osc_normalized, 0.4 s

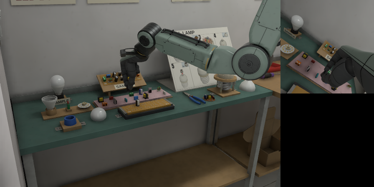R 530 -339 94, 4 -6 -100, 45 -89 7, 2, tips 20 41 148, 22 70 150, 8 54 76, -14 51 67. Base. Camera 482 715 472, 0 -93 -37, -100 0 1

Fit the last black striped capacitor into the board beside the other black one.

[-0.145, 0.222, -0.001, -0.002, 0.013, 0.647, 1.00, 0.000, 0.000, 0.000, 0.000, 0.000, 0.000, 0.000, 0.000, 0.000, 0.000, 0.000, 0.000, 0.000, 0.000, 0.000]
